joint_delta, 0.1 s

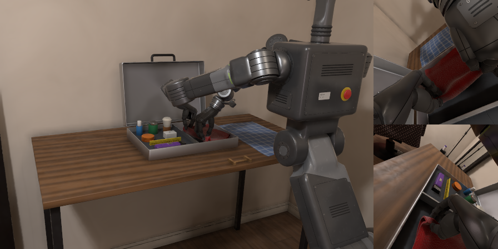R joints 99 -18 -140 72 -19 13 131, 396 203 47, 0 -2 -100, 7 100 -2, 6, tips 12 33 124, 23 54 125, 6 54 124, -10 43 56, -22 41 51. L joints 63 33 -68 55 104 -68 -75, 553 204 47, 0 0 -100, -10 100 0, 5, tips 15 -31 126, 23 -50 125, 6 -51 125, -10 -43 56, -22 -42 51. Torso joints 357. Base. Camera -864 927 560, 85 -43 -30, -44 -90 4

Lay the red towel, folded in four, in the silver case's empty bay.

R482499505486459502527494t504517494i499494497m500494497r499499500l501500501 L494497502486500501487495t502476492i499507497m499508496r500500500l500500500 T498 B500500500
